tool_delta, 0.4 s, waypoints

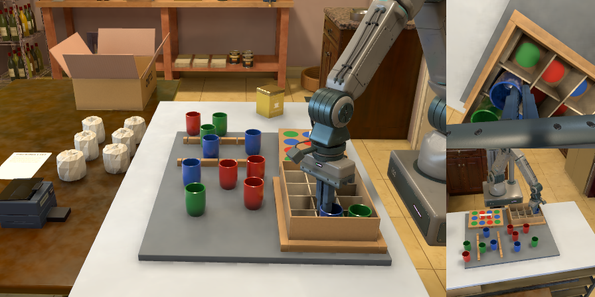R 216 549 854, 2 100 -4, -58 4 82, 5. Base. Camera 632, 0 43 90, 100 0 0

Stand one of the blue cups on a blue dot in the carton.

R500500496500500500512 B500500500
